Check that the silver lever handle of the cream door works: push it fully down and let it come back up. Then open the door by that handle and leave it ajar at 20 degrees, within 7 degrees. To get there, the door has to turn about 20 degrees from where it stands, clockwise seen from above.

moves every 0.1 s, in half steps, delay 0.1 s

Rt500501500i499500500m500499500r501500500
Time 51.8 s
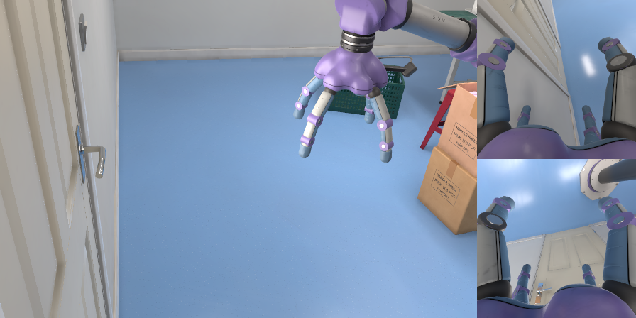C533 R560621465500600500427500432195t500390679i609500679m500609679r391500679 L491733276472548584585471544195t500610679i610500679m500390679r390500679

R496502502t500512500i488500500m500488500r512500500
R490502503499498503500
R479506507497498508500t500510499i489500499m500489499r511500499
R468510512498496513500t500506499i490500499m500490499r510500499
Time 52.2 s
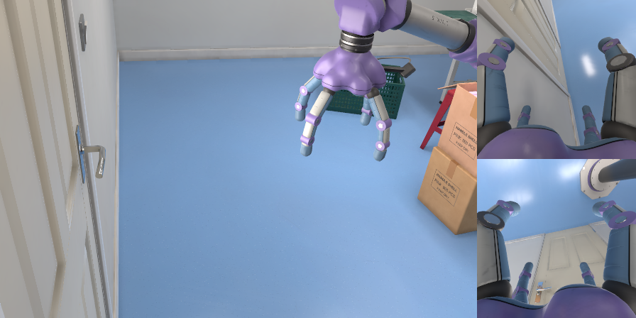C533 R559622466498600500428499431176t500402679i598500679m500598679r402500679 L491733276472547584585471544195t500610679i610500679m500390679r390500679

R453514518498496517500t500505500i489500500m500489500r511500500
R440516520498494522500t500506500i488500500m500488500r512500500
R431518523497494524500t500507500i487500500m500487500r513500500
R423522522495492525500t500508500i488500500m500488500r512500500
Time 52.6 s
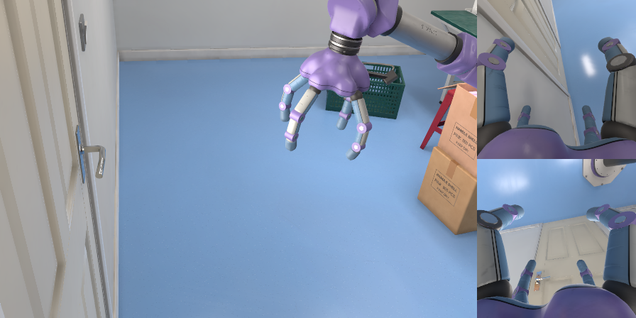C533 R548625470485599497431487428155t500409679i584500679m500584679r416500679 L491733276473548584585471544195t500610679i610500679m500390679r390500679

R420522524496492527500t500508500i488500500m500488500r512500500
R418522525496494527500t500509500i488500500m500488500r512500500
R417518523498494526500t500509500i488500500m500488500r512500500
R416518521498494526500t500510500i488500500m500488500r512500500
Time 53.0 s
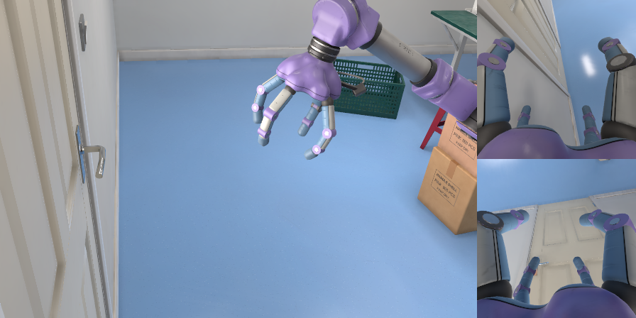C533 R531629475467594492439472426130t500420679i570500679m500569679r430500679 L491733276472548584585471544195t500610679i610500679m500390679r390500679

R418520520498494526500t500510500i488500500m500488500r512500500
R419520522498496526500t500511500i488500500m500488500r512500500
R417520523500496525500t500512500i488500500m500488500r512500500
R417520523500496525500t500512500i488500500m500488500r512500500
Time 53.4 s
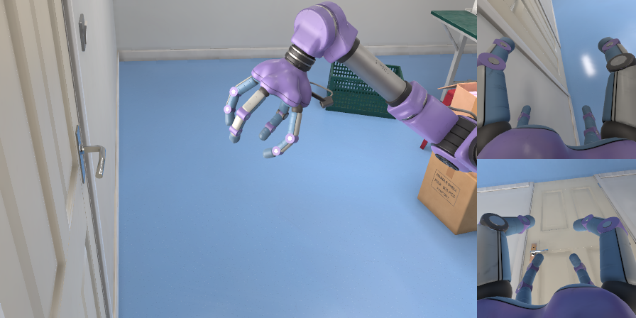C533 R513633479452587488448460424102t500434679i555500679m500555679r445500679 L491733276472548584585471544195t500610679i610500679m500390679r390500679

R419520522500496522500t500512500i488500500m500488500r512500500
R416520521500496522500t500512500i488500500m500488500r512500500
R416520521500496522500t500512500i488500500m500488500r512500500
R418520520500498522500t500512500i488500500m500488500r512500500
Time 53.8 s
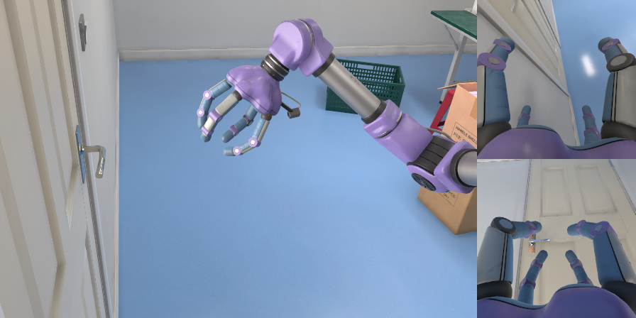C533 R495637483439578485459452423072t500449679i541500679m500541679r459500679 L491733276472548584585471544195t500610679i610500679m500390679r390500679

R418520520502498521500t500512500i488500500m500488500r512500500
R417520519502498521500t500512500i487500500m500487500r513500500
R417522519501498520500t500512500i487500500m500487500r513500500
R419522518501500520500t500512500i487500499m500487499r513500499
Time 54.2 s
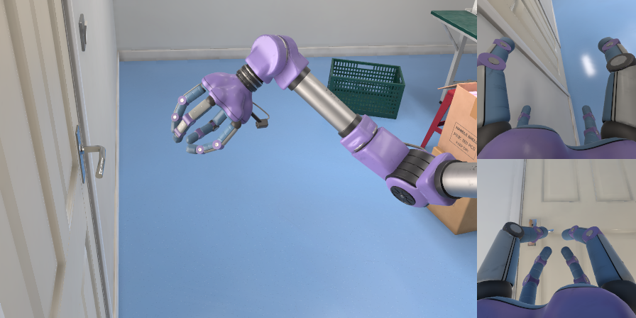C533 R477641487429568483468447422042t500465679i526500680m500526680r474500680 L491733276472548584585471544195t500610679i610500679m500390679r390500679

R423520518502500517500t500512500i493500499m500493499r507500499
R431516516503500514500t500512500i494500499m500494499r506500499
R444512514502500512500t500509500i499500500m500499500r501500500
R455510510503502510500t500506496i487500494m500487494r513500494
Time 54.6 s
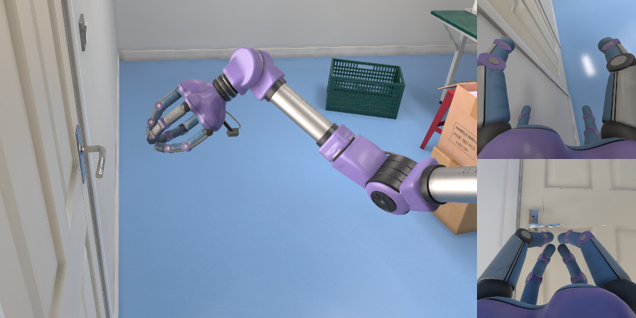C533 R461645490422560482475444421017t500480679i516500679m500516679r484500679 L491733276472548584585471544195t500610679i610500679m500390679r390500679

R468508508502502508500t500504500i498500500m500498500r502500500
R479504507501502506500t500508496i489500494m500489494r511500494
R489502506t500515492i480501487m500480487r520501487
Rt500501499i497500499m500497499r503500499
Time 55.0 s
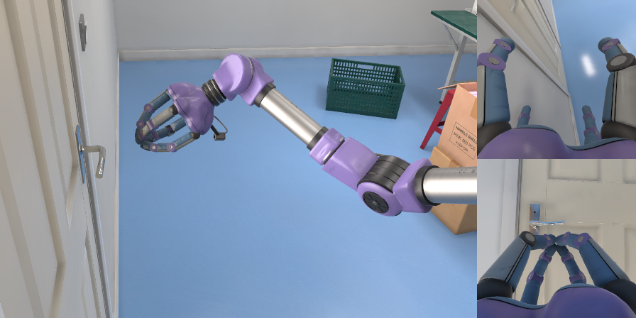C533 R455647491419556483478443421004t500487677i511499676m500511677r489499676 L491733276472548584585471544195t500610679i610500679m500390679r390500679

R500500500t500499501i500501501m500499500r500501501
Rt500497501i502501501m500502501r498501501
Rt500497501i506501501m500505501r494501501
R496502500t500497501m500505501
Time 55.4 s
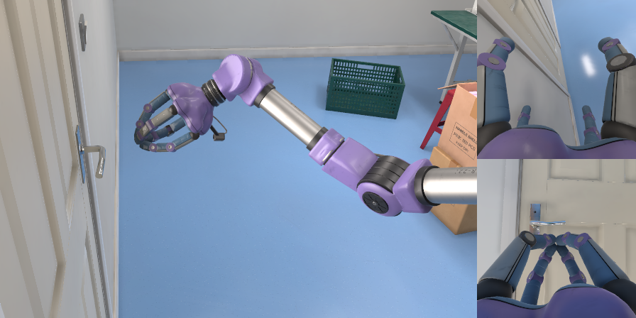C533 R455647491419556483478444420008t500485678i512500678m500513678r488500678 L491733276472548584585471544195t500610679i610500679m500390679r390500679

R490508498i505500501r495500501
R479516495
R469522493
R461526491
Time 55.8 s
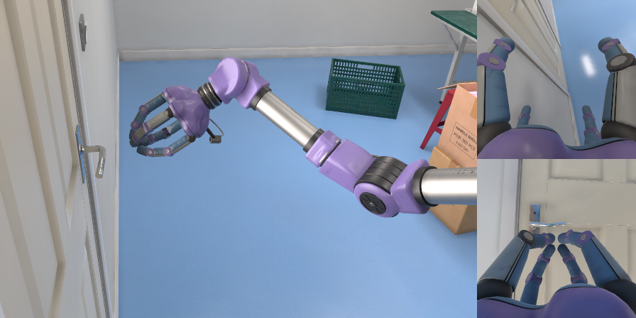C533 R452648491419556483478444420015t500482679i517500678m500517679r483500678 L491733276472548584585471544195t500610679i610500679m500390679r390500679

R458528493
R457532491
R457530491
R460528492
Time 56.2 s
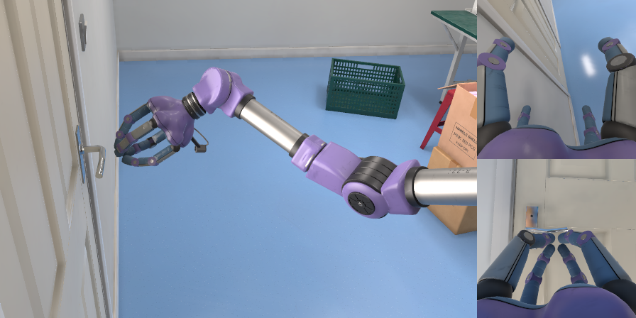C533 R443655489419556483478443421015t500482679i518500679m500517679r482500679 L491733276472548584585471544195t500610679i610500679m500390679r390500679

R462524493
R469522493
R477518494
R483512498
